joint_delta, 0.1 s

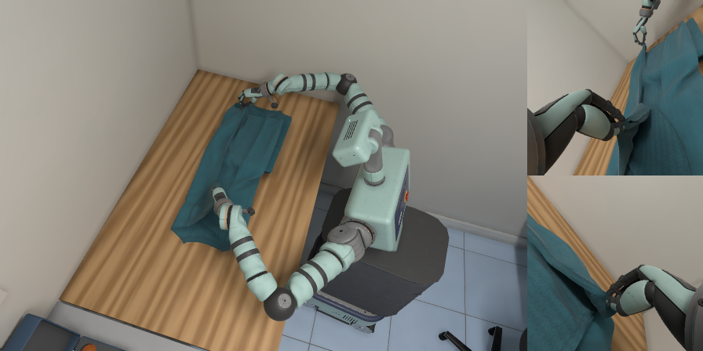R joints 94 74 -60 92 80 -54 48, 729 -236 910, 33 9 -94, 90 27 34, 0, tips 14 37 102, 19 47 105, 3 46 104. L joints 75 92 -39 110 114 -51 14, 602 242 930, 24 -20 -95, -72 62 -31, 0, tips 13 -35 103, 19 -46 105, 3 -46 104. Torso joints 86. Base. Camera 250 791 2061, 18 -52 -83, -91 -40 5

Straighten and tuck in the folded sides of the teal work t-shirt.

R485511501523484508515500t502513494i497489495m500497499 L461518505532499536478500t502484493i498513494m500503498 B500500500
